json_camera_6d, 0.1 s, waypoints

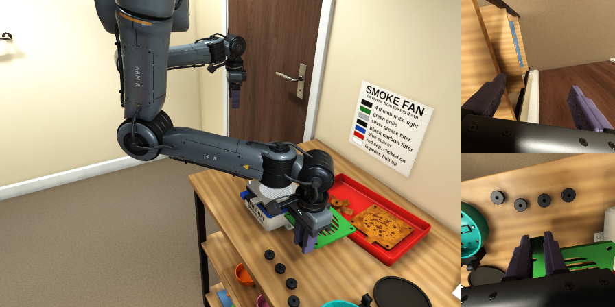R 173 211 746, 1 84 54, -44 -48 76, 21. L 13 -212 1242, 0 84 54, -12 -53 84, 94. Base. Camera 1482, 0 -84 -54
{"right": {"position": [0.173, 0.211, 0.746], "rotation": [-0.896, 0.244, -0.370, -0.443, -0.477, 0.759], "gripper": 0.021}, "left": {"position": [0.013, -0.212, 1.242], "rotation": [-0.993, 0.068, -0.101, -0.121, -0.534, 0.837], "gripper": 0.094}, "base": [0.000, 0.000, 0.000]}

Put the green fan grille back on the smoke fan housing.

{"right": {"position": [0.158, 0.187, 0.758], "rotation": [-0.890, 0.255, -0.379, -0.456, -0.476, 0.752], "gripper": 0.000}, "left": {"position": [0.012, -0.212, 1.242], "rotation": [-0.993, 0.068, -0.101, -0.121, -0.535, 0.836], "gripper": 0.094}, "base": [0.000, 0.000, 0.000]}
